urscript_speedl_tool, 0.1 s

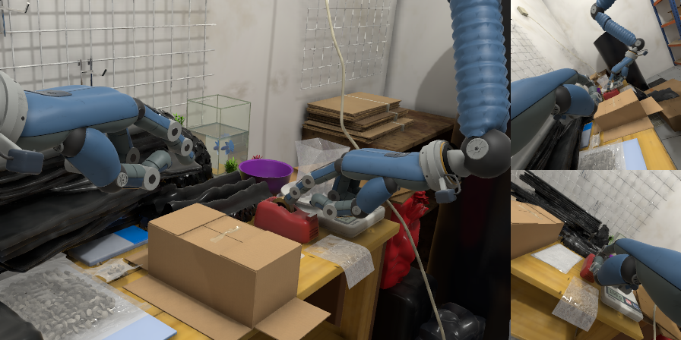R 188 452 984, -31 92 23, -74 -39 55, 0, tips 56 124 152, 50 176 193, 9 64 103, -18 60 95. L -146 291 673, 22 89 40, -43 46 -78, 0, tips 56 -124 151, 50 -176 193, 9 -65 103, -18 -60 95. Camera 493, 2 33 94, 100 -6 0

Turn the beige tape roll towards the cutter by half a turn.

speedl(in_tool([-0.002, -0.006, -0.025, 0.00, 0.00, 0.00]), a=5) # right
rq_move(255) # right
set_thumb([0.000, 0.000, 0.000]) # right
set_index([0.000, 0.000, 0.000]) # right
set_middle([0.000, 0.000, 0.000]) # right
set_ring([0.000, 0.000, 0.000]) # right
speedl(in_tool([0.000, 0.000, 0.000, 0.00, 0.00, 0.00]), a=5) # left
rq_move(255) # left
set_thumb([0.000, 0.000, 0.000]) # left
set_index([0.000, 0.000, 0.000]) # left
set_middle([0.000, 0.000, 0.000]) # left
set_ring([0.000, 0.000, 0.000]) # left
